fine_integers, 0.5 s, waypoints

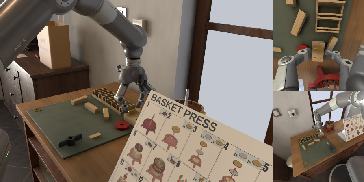R 578 385 876, 0 0 -100, 92 39 0, 48, tips 0 -36 175, 30 125 157, 0 35 178, -30 125 157. Base. Camera 345 -508 1316, 25 89 -38, 97 -26 3
57770,38519,87594,-17266,-26209,-23,4756,0,-3634,17547,3034,12482,15688,0,3452,17784,-3034,12489,15661,0,0,0

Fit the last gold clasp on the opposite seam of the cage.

57770,38519,85994,-17428,-26194,33,4749,0,-3646,17540,3034,12412,15694,0,3467,17780,-3034,12405,15749,5,1,-13
